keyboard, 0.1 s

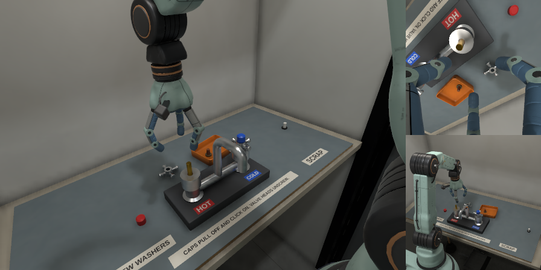R -79 264 426, -1 100 1, -84 -1 54, 71, tips 0 -43 146, 37 22 147, -37 22 146. Base. Camera 456, -4 51 86, 100 8 0

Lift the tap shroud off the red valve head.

> d6 r2 s8 q2
